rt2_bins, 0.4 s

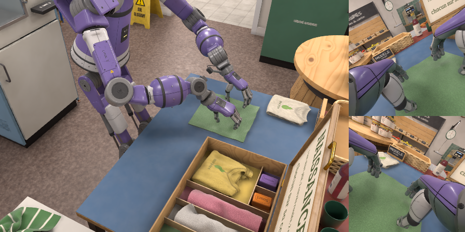R 557 -60 831, 12 17 -98, 99 9 14, 60, tips 15 9 125, 21 84 126, 4 85 125, -12 85 122. L 553 74 830, 13 -16 -98, -99 8 -14, 61, tips 15 -9 124, 21 -85 125, 4 -85 125, -13 -85 122. Base. Camera 787 -1004 1699, -33 67 -66, 89 45 0

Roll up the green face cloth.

0 120 128 128 128 124 128 95 128 128 128 128 128 128 128 128 128 128 128 128 121 128 129 127 123 128 93 128 128 128 128 128 128 128 128 128 128 128 128 128 128 128
